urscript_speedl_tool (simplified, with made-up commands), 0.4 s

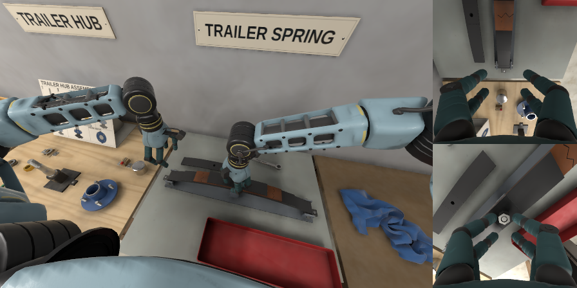R 62 472 227, 0 100 0, 55 0 -84, 24, tips 19 -20 131, 19 20 131, -19 20 131, -19 -20 131. L -174 400 296, 0 100 0, -23 0 -97, 57, tips 19 37 131, 19 -36 131, -19 -36 131, -19 37 131. Base. Camera 611, 0 76 65, 100 0 0

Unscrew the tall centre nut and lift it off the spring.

right: speedl(in_tool([0.017, -0.037, 0.001, -0.01, 0.00, 2.26]), a=5)
right: rq_move(202)
right: set_thumb([0.000, 0.000, 0.000])
right: set_index([0.000, 0.000, 0.000])
right: set_middle([0.000, 0.000, 0.000])
right: set_ring([0.000, 0.000, 0.000])
left: speedl(in_tool([0.000, 0.000, 0.000, 0.00, 0.00, 0.00]), a=5)
left: rq_move(123)
left: set_thumb([0.000, 0.000, 0.000])
left: set_index([0.000, 0.000, 0.000])
left: set_middle([0.000, 0.000, 0.000])
left: set_ring([0.000, 0.000, 0.000])
set_base([0.000, 0.000, 0.000])
